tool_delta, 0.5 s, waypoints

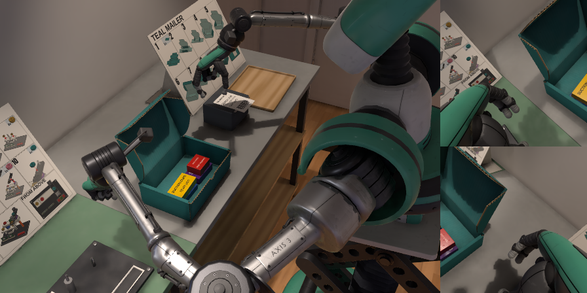R -30 723 1116, 13 95 -27, -98 17 11, 48, tips 15 15 124, 23 79 126, 6 78 125, -10 40 66, -21 40 59. L -230 733 695, 25 97 5, 68 -13 -72, 44, tips 15 -17 124, 23 -76 125, 6 -76 125, -9 -40 65, -22 -39 59. Base. Camera 1635, -1 64 77, 100 1 0

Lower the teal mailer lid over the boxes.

R525587470521533490467t501516497i499489499m500490498r500500499l499500500 L524430473483526508487t500494500i500504500m500505499r500500500l500500501 B500500500
